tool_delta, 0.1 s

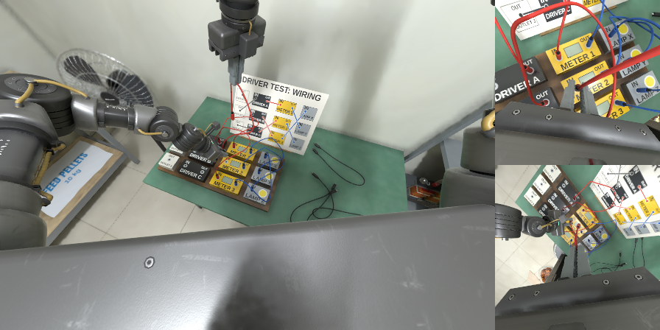R -30 260 397, -11 99 6, 76 5 65, 3. L -102 603 395, 46 85 27, 51 0 -86, 12. Base. Camera 730, 0 87 49, 100 0 0

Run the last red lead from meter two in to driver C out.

R492512548496490511497 L489501515500500500488
